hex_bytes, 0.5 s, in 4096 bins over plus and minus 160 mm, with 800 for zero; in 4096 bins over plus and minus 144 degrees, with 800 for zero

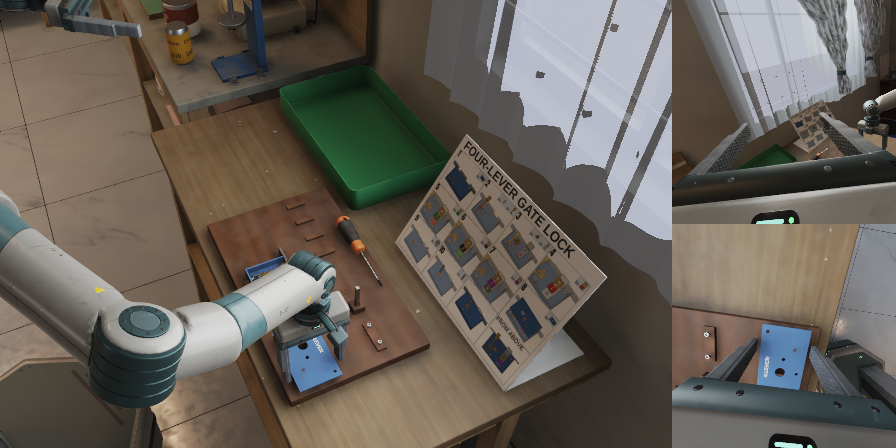R -47 1080 668, 0 100 1, -90 0 -43, 97. L -357 613 1145, 99 7 -14, -15 12 -98, 128. Base. Camera 1125, 0 72 69, 100 0 0

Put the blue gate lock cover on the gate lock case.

74C7FF70F80380280068E800800800800800800000800800800
